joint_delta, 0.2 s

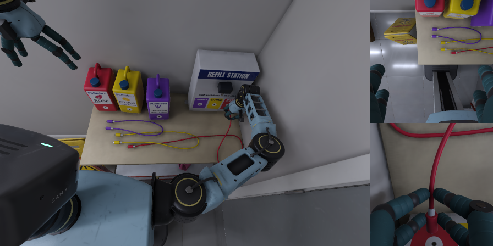R joints 77 69 -93 63 -87 71 85, 495 -539 78, 5 0 -100, 1 100 0, 3, tips 19 -9 130, 19 10 129, -19 13 130, -19 -13 130. L joints 153 26 -121 84 -37 101 -43, 415 130 488, 0 0 -100, 0 -100 0, 112, tips 19 66 131, 19 -66 131, -19 -66 131, -19 66 131. Torso joints 701. Base. Camera 56 -185 841, 45 -11 -89, -3 -99 11

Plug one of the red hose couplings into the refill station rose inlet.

R502488501487500504504497t500525485i500465475m500462473r500538473 B500500500
